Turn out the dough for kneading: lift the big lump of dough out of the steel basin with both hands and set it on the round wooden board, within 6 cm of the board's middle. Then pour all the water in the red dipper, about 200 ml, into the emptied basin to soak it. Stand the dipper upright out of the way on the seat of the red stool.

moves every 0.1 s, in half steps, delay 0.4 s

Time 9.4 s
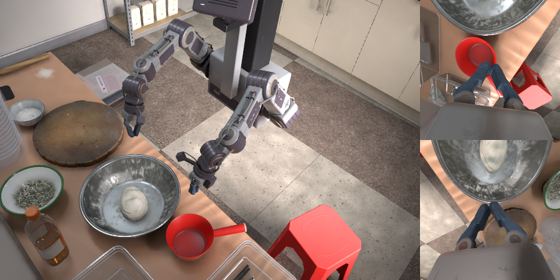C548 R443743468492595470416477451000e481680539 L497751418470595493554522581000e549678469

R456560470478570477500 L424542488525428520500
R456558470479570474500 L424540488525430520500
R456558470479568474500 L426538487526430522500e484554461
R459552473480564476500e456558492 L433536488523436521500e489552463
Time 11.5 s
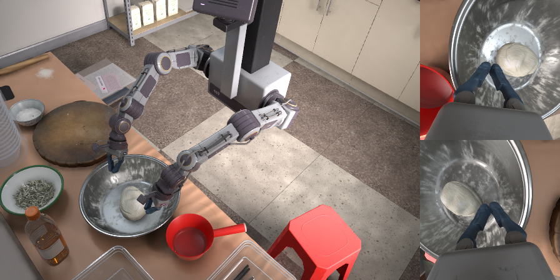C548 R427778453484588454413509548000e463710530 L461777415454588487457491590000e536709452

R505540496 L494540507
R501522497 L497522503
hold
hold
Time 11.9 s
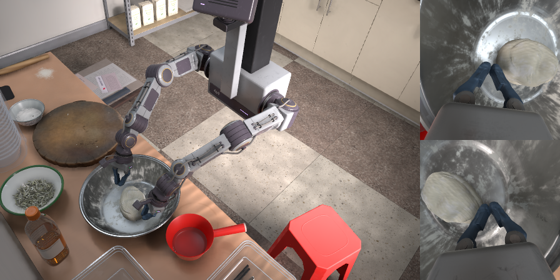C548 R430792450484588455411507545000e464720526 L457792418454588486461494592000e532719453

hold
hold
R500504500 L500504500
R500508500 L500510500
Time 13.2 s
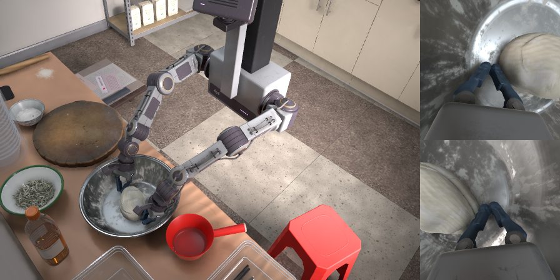C548 R431799450484588455411507545000e465725525 L457799418454588486460494592000e531724453

hold
hold
hold
R506500493499486503500 L496498506497514503500
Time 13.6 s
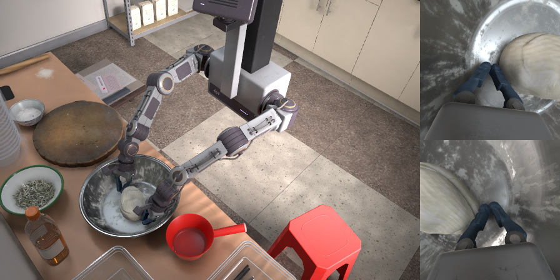C548 R431799450484588455411507545000e465725525 L457799418454588486460494592000e531724453

R511498489496474506500 L490498513495526504500
R515498483492462507500 L485496517492538507500
R517496482492460507500 L484498519492540507500
R518498480490462506500 L483498522496538510500
R521498478488464503500 L482498525498536512500
R523498476485468500500 L481498527502532514500
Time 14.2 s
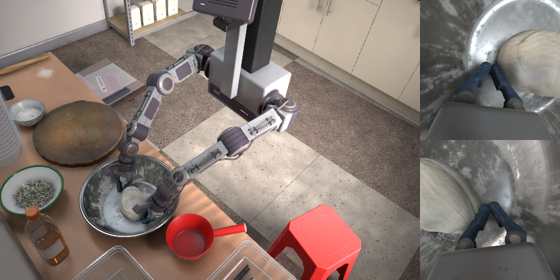C548 R432799448487586451406505535000e464725525 L455799419451586489471495596000e532724453

R524498475484470498500 L479498528502530516500
R521498477486476497500 L481500527504524516500
R520500481488482496500 L484500524505520513500
R516500485492488497500
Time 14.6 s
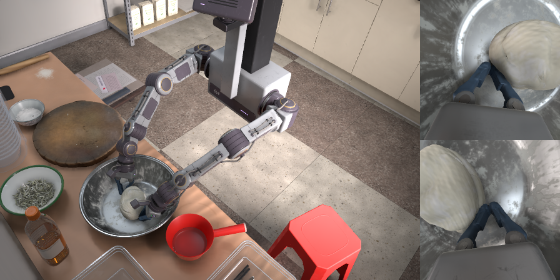C548 R434798445496583444401504514000e463727526 L453798422444583498492497600000e533726451

L490500513
hold
hold
hold
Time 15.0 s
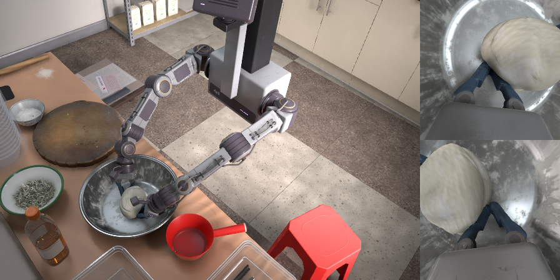C548 R436798443504579439400506502000e462730527 L451798425439579507504495600000e534729450

hold
R508494493 L493494509
R510486492 L492486512
R511474489 L492472512
R510460487 L489458511
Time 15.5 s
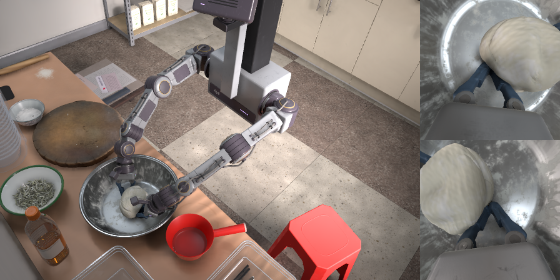C548 R437798443505579438400506500000e462730527 L451798425438578508505494600000e534729450

R508438488 L489440511
R506422489 L489422509
R505404491 L491406510
R505396491 L493396509
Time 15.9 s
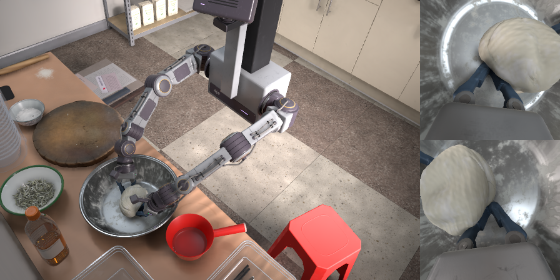C548 R438795442505579438400506500000e462728527 L451795426439579508505494600000e534726450

R505390491 L494390507
R506394493 L494392507
R506410493 L494410507
R504432494 L494432507
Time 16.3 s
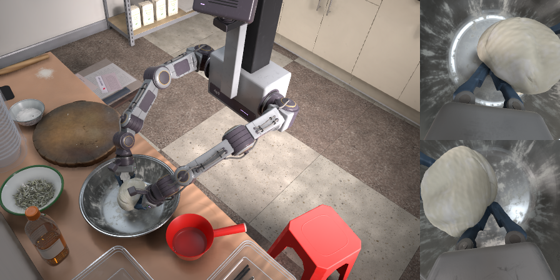C548 R438781442505579438400506500000e461717529 L450781427438578507505495600000e536716450

R504460494 L494460507
R504480494
R504492494
hold
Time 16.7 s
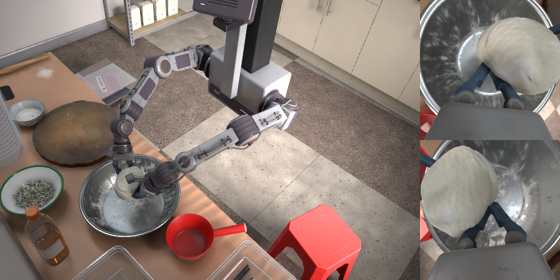C548 R438766442505579438400506500000e462708531 L450766427439579508505494600000e538707451

hold
hold
B501497496
B501490486
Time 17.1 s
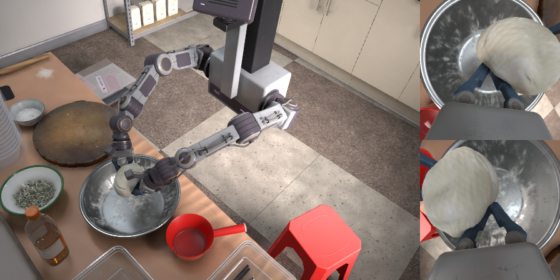C548 R438763441505579438400506500000e463707531 L450764427439579508505494600000e538706451

B500478470
B500467454
B501457440
B504450431
B507446426
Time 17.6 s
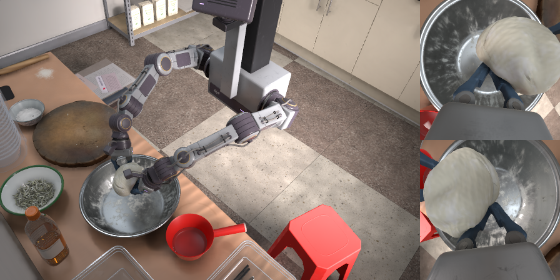C548 R435763445504578438400506502000e460707537 L446763430439579509508494600000e532706454

B508446425
B508448428
B507453435
B506461446
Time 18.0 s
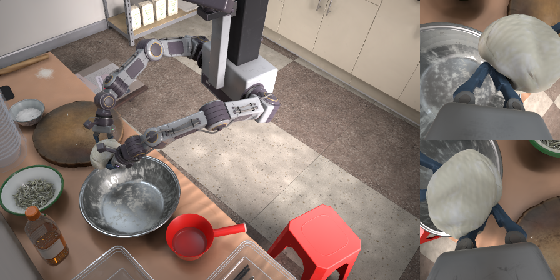C548 R406763480493578438402506520000e446707567 L415764463441579520525494597000e502706473

B505471459
B503482475
hold
hold
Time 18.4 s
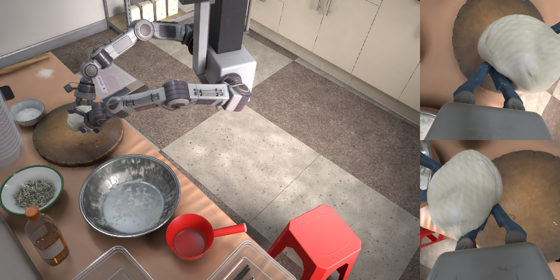C548 R380763524481579441408506539000e437707600 L385764507447579531544494590000e474706497

hold
hold
hold
hold
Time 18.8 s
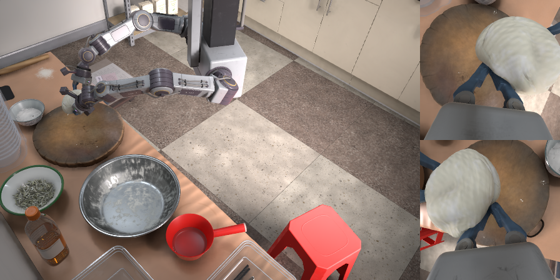C548 R374763539477579443411506544000e436707608 L378764521449579534549494587000e468706503

hold
R500512496 L498510501
R499528496 L497526503
R499556496 L497554503
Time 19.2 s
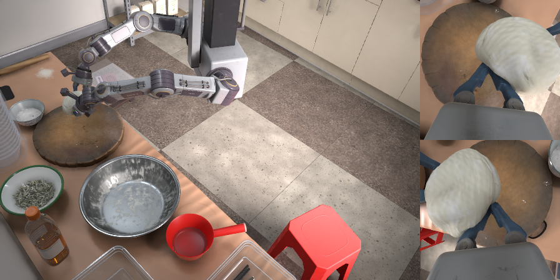C548 R374763538477579443411506544000e436707607 L378764520448579534549494587000e469706503

R498576494 L496574501
R498586494 L496586501
R498584494 L496584501
R498574494 L496574501
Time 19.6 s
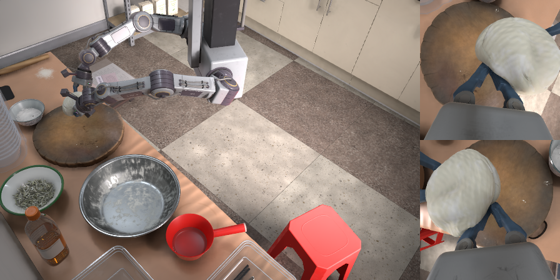C548 R374766538477579442411506544000e435710607 L378766520448579534549494587000e468708503

R500560494 L497560503
R500544496 L497544503
R500530496 L497530503
hold
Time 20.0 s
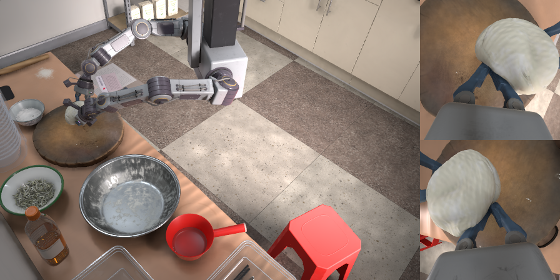C548 R374780538477579443411506544000e434719605 L378780520449579534549494587000e465717503

R499506496
hold
hold
hold
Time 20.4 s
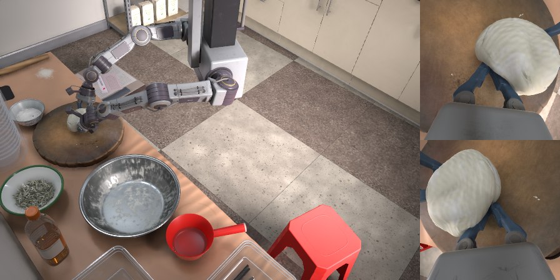C548 R374788537477579443411506544000e434724604 L378788520448579534549494587000e465722503

R499500498 L499500503
R498500501 L499502498
R496500512 L502500488
R493496525 L506496476
R492482544 L512480461
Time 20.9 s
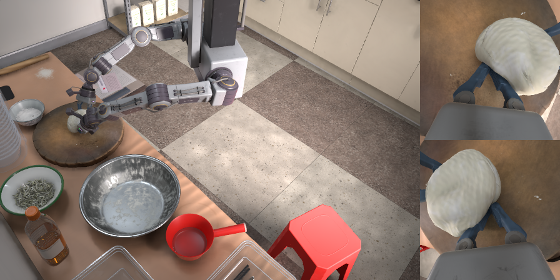C548 R374789537477579443411506544000e434724604 L378789520448579534549494587000e465722503

R493466559 L521466446
R502442568 L533444442
R511426571 L542426444499498498540
R521412567 L550408454499496496540
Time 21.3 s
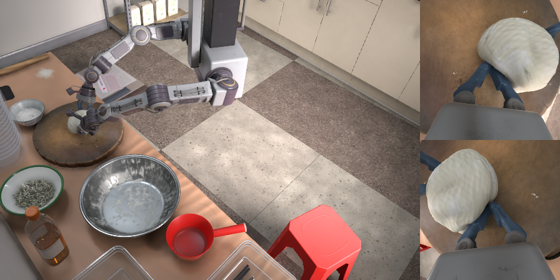C548 R373788541477578442411506544000e433722607 L379788516448578534549494587000e465721501

R527408560 L558398462496494495540
R531410555e531412555 L563400464495490493540e560396484
R534418551 L568410460494488491540
R531436555 L573432447494488491533
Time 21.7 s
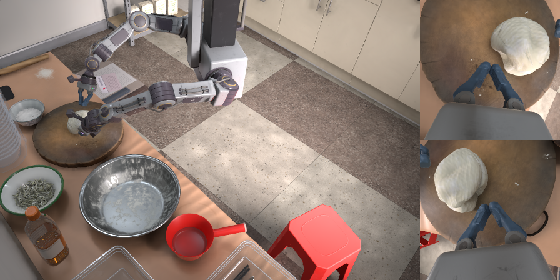C548 R374777552476578442411506545000e433708618 L385777507448579533548495588006e471710493

R527452560 L579454429494488491500
R521468567 L586476414494488491500
R520476570 L589488406494490491500
R518480572 L592494402494490491500
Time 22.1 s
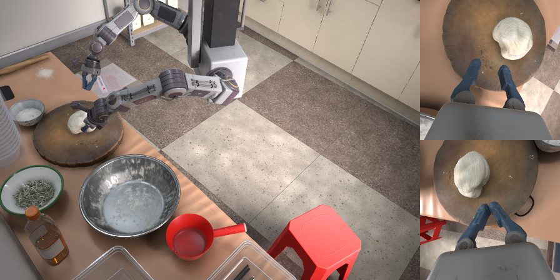C548 R380763561476578442411506544000e438694628 L396761500449581528542496590041e482693490

R517482575 L591494401494490491500
R517482575 L591496399494488491500
R517482575 L591496399494488491500
R518484571 L588496402494490491500
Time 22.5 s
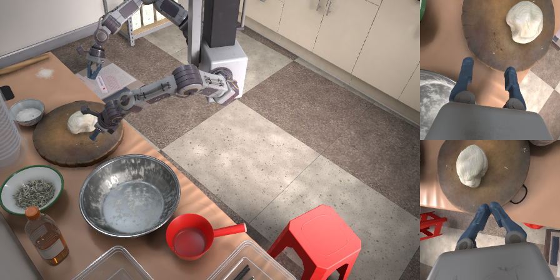C548 R383758573477578442411506544000e442689638 L410758485450584522537497593056e494687484

R516486567 L584496408494490491500
R513488553 L567498426495492493500
R508490540 L549498446496494495500
R503496525 L529500469
